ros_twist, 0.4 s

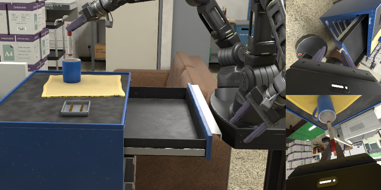R 756 -168 345, 78 -31 -55, 37 93 0, 19. L 156 387 131, 39 -48 -79, 49 -62 61, 60. Camera 455 1455 563, 0 -95 -30, -100 0 2

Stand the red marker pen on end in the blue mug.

right_twist: {linear: {x: 0.000, y: 0.001, z: -0.043}, angular: {x: 0.00, y: 0.00, z: 0.00}}
right_gripper: {position: 0.010}
left_twist: {linear: {x: 0.000, y: 0.000, z: 0.000}, angular: {x: 0.00, y: 0.00, z: 0.00}}
left_gripper: {position: 0.060}
